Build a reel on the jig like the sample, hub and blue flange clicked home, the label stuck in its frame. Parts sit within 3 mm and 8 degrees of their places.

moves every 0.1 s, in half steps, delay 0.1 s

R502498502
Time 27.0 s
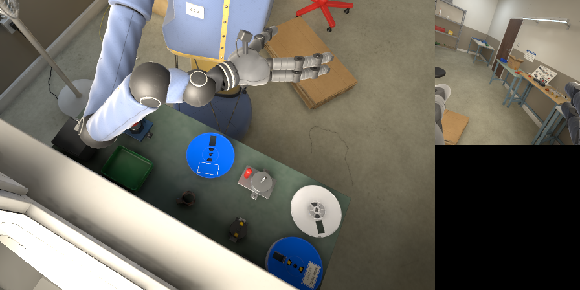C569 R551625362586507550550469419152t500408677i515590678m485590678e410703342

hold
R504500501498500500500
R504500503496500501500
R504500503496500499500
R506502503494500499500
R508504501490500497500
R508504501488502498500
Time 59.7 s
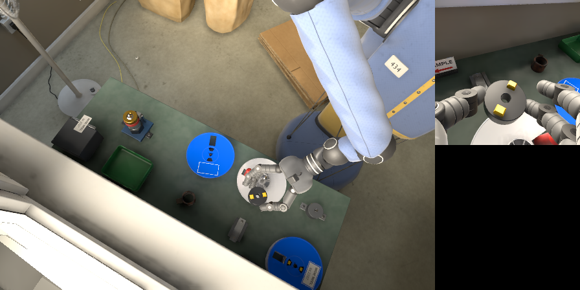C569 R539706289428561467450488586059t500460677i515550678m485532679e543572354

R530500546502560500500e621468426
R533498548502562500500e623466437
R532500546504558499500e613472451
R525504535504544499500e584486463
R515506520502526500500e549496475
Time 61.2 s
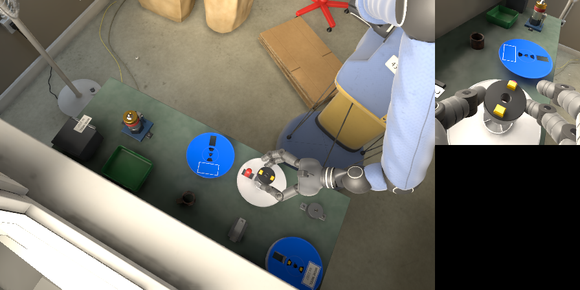C569 R548709306422560520514485598059t500460677i515550678m485532679e583563331

R502520502
R502528502
R502538500t500502500m500497499
R500540500t500503500m500495499
R500534500t500505499m500493498
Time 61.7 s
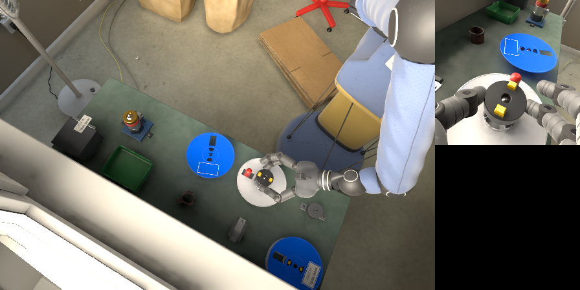C569 R548715306422559520514486598058t500460677i515550678m485533678e583570327

R500524502t500507499m500489498
R500512502t500508498m500486497e501514492
R500506502t500510498m500484497e501506496
hold
R500498500
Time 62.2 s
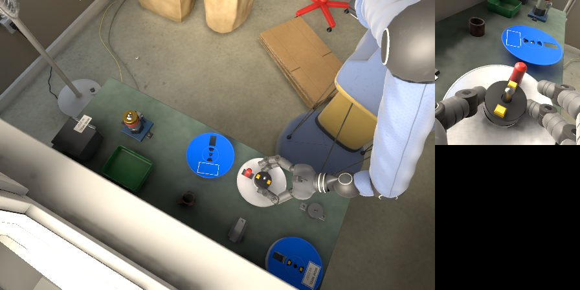C569 R548722306421559520514486598059t500460677i515550678m485533678e583575323

hold
Rt500502500m500498500
Rt500501500m500499500
R500496500t500499500m500499500
R500492500t500499500i500502500m500501500
R500486502t500497500i500504500m500502500
R500478502t500496500i500505500m500504500
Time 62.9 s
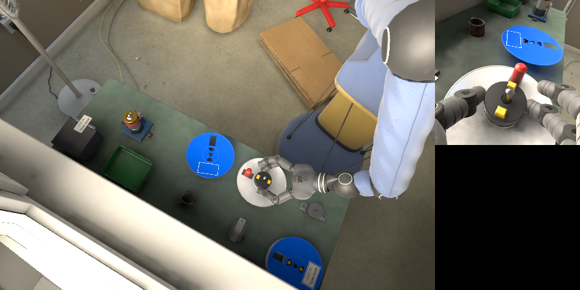C569 R548722306422559520514486598061t500459677i515550678m485535679e583574323

R502470500t500492500i500505500m500511499
R502472500t500494500i500502500m500511499
R502480502i500498500
R502488500i500495500
Ri500493500
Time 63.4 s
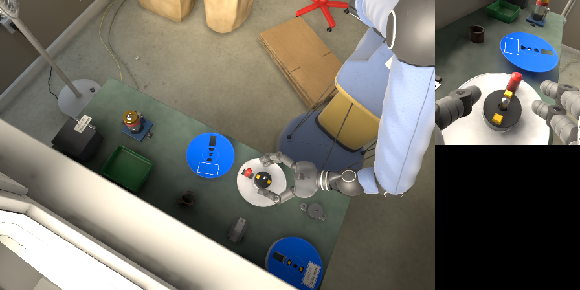C569 R547716306422559520514486598076t500451677i515554678m485546678e583570327

Ri500494500
hold
Rt500502500m500498500
Rt500510500i500491500m500490500
R504498499502500500500t500512500i500488500m500488500
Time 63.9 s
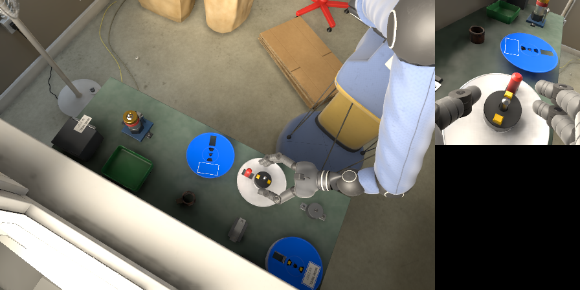C569 R547716306422559520514486598073t500452677i515548678m485547678e583569327

R504498499504498497500t500512500i500488500m500488500
Rt500513500i500488500m500488500
R502496500502498498500t500511500i500488500m500488500
R504498497504496497500t500506500i500490500m500495500
R504498497504496497500t500504500i500495500m500495500
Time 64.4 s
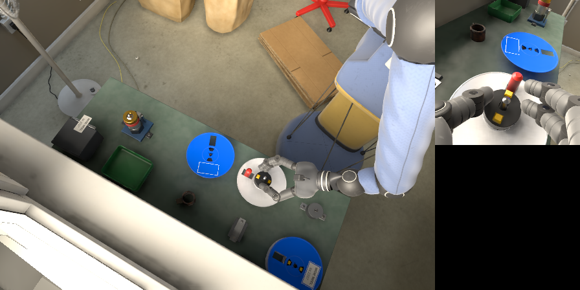C569 R548716306422560520512483598036t500471677i515530678m485528678e582569328

R504498497504496497500t500503499m500498499
R502498500504496497500t500508498i500496499m500494499
R502498500504496497500t500501500i500498500m500499500
R502500500504498497500
R502504500504498497500
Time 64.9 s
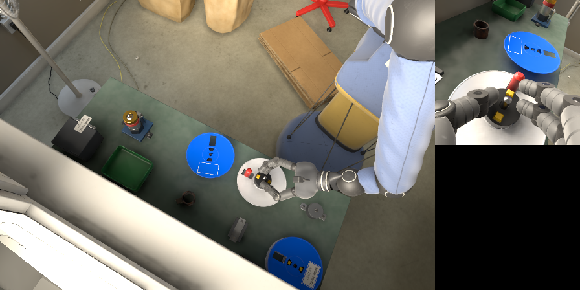C569 R548716305423561519508479597026t500476676i515525678m485524678e581569328

R502510500t500498500
R502514500
R502518500
R502524502m500499500
R502526502t500496501
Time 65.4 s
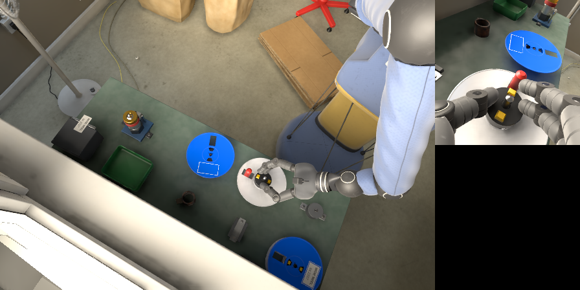C569 R548718305423561519507478597027t500476675i515525678m485527678e581570327

R501528504t500496502
R501528504t500495503m500496501
Rt500498501i500498499m500498500
R503522506t500504499i500494498m500494499
R503514506t500508497i500491497m500490497e494502501
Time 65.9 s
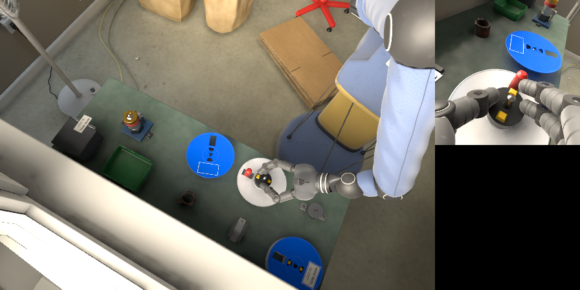C569 R548718305422560520507478597027t500478675i515525678m485529678e581571326

R503506506m500490498e497496504
R504496503t500494502i500505501m500497501
R506494501t500490504m500498502
Rm500499502
Ri500503501
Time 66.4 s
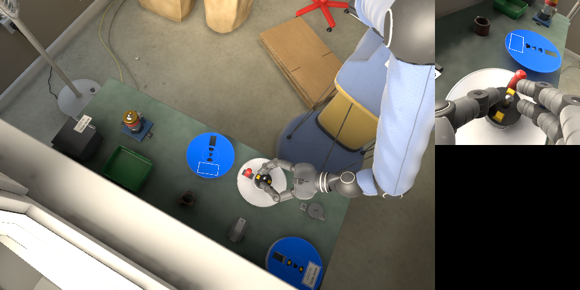C569 R548718305424561520507477597025t500477676i515523677m485525678e582570328

Rt500496501
R502496500500500500500t500493501i500503501m500503501
R502482500t500483500i500511500m500513500
R500464502t500473499i500519500m500521499
R491452507499496496500t500474499i500525500m500526499
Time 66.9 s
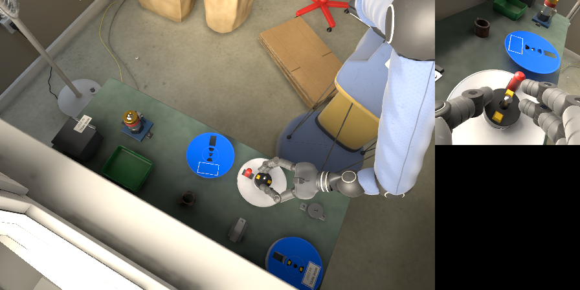C569 R548715305424561520507477597042t500465677i515530678m485531679e582568328

R478454513499494492500t500476500i500528500m500527499e469452558
R454470522498490486500t500477501i500529500m500528500e455446574
R439490526497484480500t500477501i500529500m500528500e425456593
R433498531495482476500t500474500i500524500m500524500e398468610
R432500533495482476500t500475498i500524498m500523498e389478622
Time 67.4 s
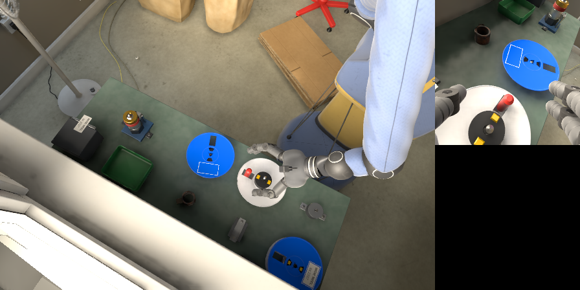C569 R537708310430571512494479598122t500427677i515572679m485572679e572555346

R434500533495482476500t500473492i500528491m500528491e390486627
R436498533495482476500t500476488i500527488m500527488e394496633
R440498532495482478500m500519489
R444500534497484480500t500490494
R444500534497486480500t500496497i500503497
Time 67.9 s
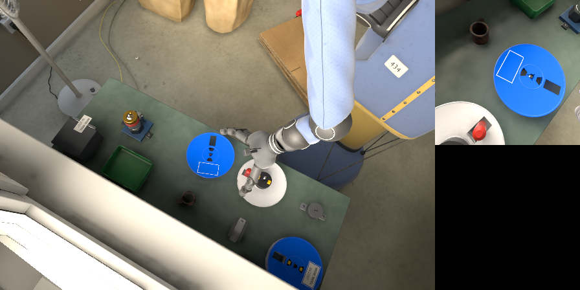C569 R519709319446584498474486596152t500392666i515607668m485606668e544552381

R446498533495486480500t500499499e415534638
R448498535496486482500e418546640
R448498535496486482500e426554631
R455498528498488484500e435558616
R467498523498490488500e444564596
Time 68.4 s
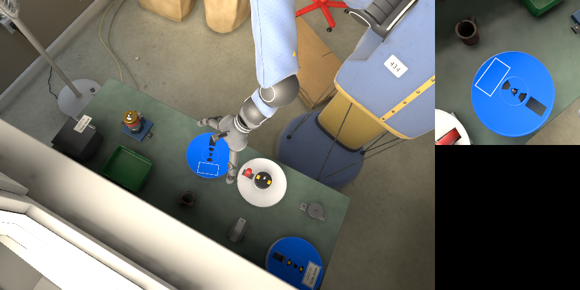C569 R504710328463592490460494592152t500390665i515608666m485608666e524560417

R479498513499494494500e462550562
Re481524527
R504498499500500500500
hold
hold
